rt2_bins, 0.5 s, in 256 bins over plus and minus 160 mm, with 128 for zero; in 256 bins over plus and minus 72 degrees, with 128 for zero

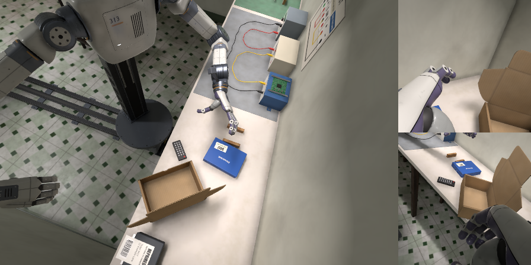R 415 -517 1060, -22 16 -96, 57 82 0, 34, tips 15 23 124, 21 71 126, 4 72 125, -13 72 122, -28 74 109. L 582 51 1019, 20 -83 -53, -98 -11 -19, 96, tips 15 36 106, 21 -130 107, 4 -130 108, -13 -131 104, -31 -125 83. Base. Camera 779 -294 1720, -26 36 -90, 66 74 10

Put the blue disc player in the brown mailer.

0 128 128 128 128 128 128 165 128 128 128 128 128 128 128 128 128 128 128 128 128 128 128 136 129 103 152 122 102 0 128 128 128 128 128 128 128 128 128 128 128 128 128 128 128 128 128 128
